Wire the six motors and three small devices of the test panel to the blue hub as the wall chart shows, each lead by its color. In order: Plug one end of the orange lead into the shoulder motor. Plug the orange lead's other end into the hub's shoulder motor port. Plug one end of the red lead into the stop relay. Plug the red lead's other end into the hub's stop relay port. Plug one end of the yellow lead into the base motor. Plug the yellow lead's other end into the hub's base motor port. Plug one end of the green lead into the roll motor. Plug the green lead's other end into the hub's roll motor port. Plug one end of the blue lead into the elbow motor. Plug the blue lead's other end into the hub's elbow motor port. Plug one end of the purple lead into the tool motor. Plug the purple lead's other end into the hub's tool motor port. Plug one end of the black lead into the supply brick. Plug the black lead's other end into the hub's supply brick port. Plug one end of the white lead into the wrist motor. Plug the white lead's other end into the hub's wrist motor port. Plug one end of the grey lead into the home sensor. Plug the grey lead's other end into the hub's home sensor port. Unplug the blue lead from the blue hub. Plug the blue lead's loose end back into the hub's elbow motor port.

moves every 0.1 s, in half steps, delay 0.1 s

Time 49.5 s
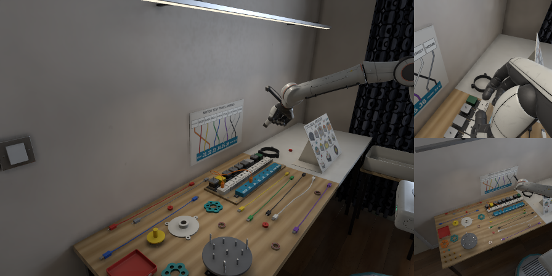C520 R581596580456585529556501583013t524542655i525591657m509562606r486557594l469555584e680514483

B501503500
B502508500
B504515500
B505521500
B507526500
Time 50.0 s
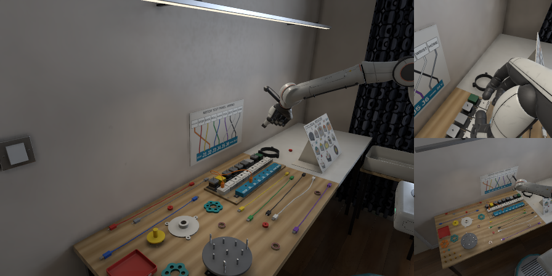C520 R578596578456585529556501583013t524542655i525591657m509562606r486557594l469555584e678514481

B508531500
B509537500
B511542500
B512546500
B513551500
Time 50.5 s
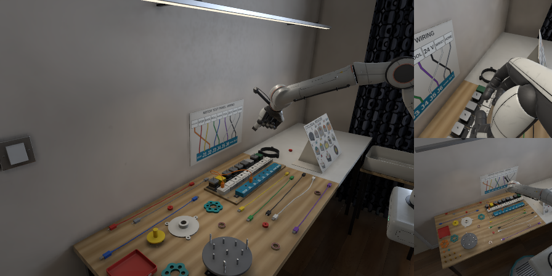C520 R564596566456585529556501583013t524542655i525591657m509562606r486557594l469555584e663514469

B514555500
B515560500
B516562500
B517565500
B517567500
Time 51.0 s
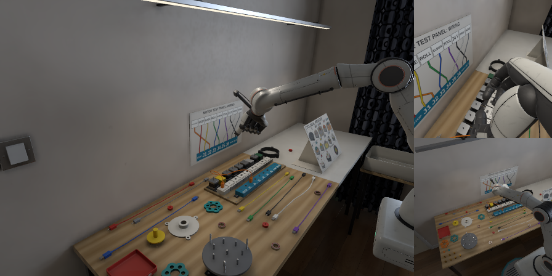C520 R540596547456585529556500583013t524542655i525591657m509562606r486557594l469555584e639514449

B518569500
B518571500
B518571500
B518572500
B518571500
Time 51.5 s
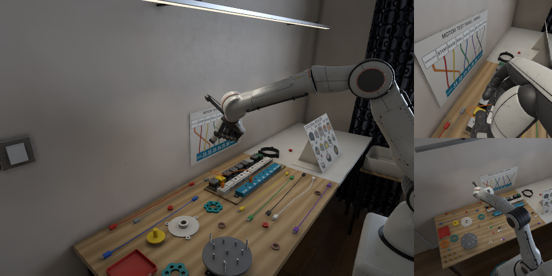C520 R506596520456585529556500583013t524542655i525591657m509562606r486557594l469555584e608514425

B519571500
B518569500
B517567500
B517566499
B516562500
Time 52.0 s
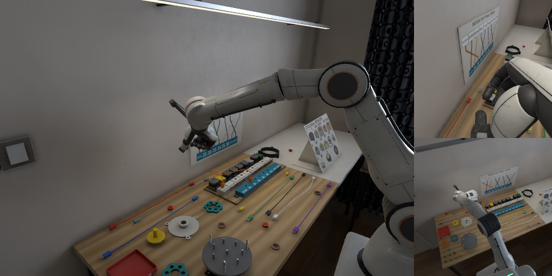C520 R476596495457585529556500583013t524542655i525591657m509562606r486557594l469555584e577514400

B516561500
B515557500
B514552500
B512548500
B511544500
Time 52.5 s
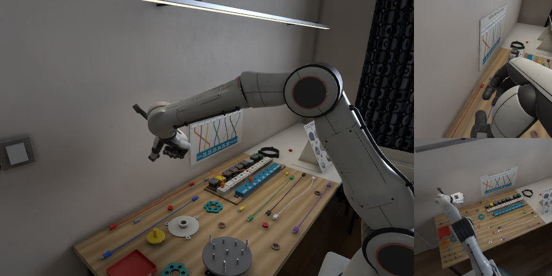C520 R453596477457585529556500583013t524542655i525591657m509562606r486557594l469555584e552514380

B510539500
B508533500
B507529500
B506523500
B505516500
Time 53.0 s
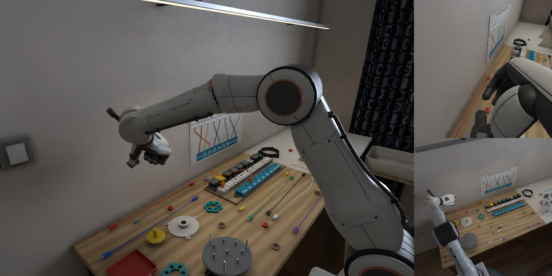C520 R435596463457585529556500583013t524542655i525591657m509562606r486557594l469555584e535514367

B503510500
B501505500
hold
hold
hold
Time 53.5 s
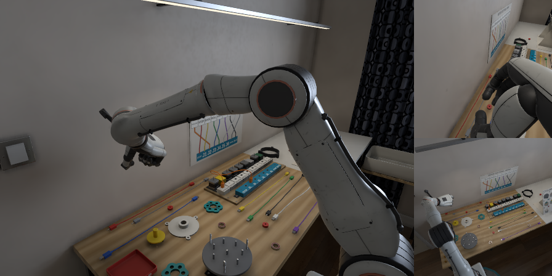C520 R432596461457585529556500583013t524542655i525591657m509562606r486557594l469555584e531514364

hold
R496518504
R490540510499500499500
R482566518499500496500
R477580523
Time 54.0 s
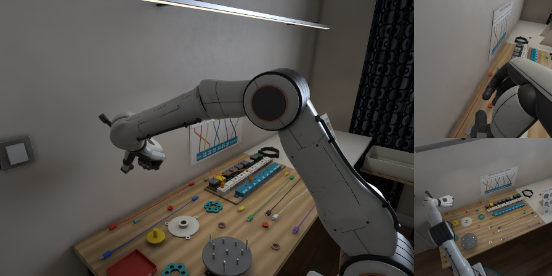C520 R431602463458586529556500583013t524542655i525591657m509562606r486557594l469555584e529516365

R475594523499500499500
R473598524
R472598525500502500500
R470598527
R468596530503500503500
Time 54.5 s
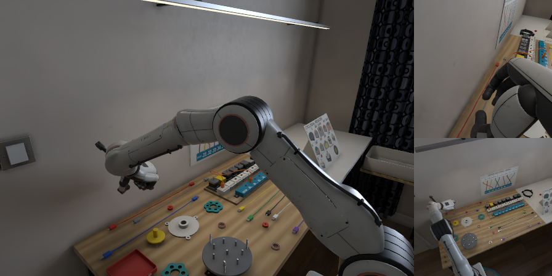C520 R423628469460588527557500582013t524542655i525591657m509562606r486557594l469555584e516531373

R466598531
R466596531504500504500
R470592527503500506500
R479580521
R484564516
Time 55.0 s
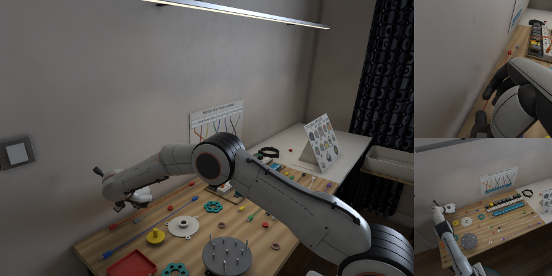C520 R413654477459587528557500582013t524542655i525591657m509562606r486557594l469555584e505553381

R489544508503500503500
R494528506
R499512501
hold
hold
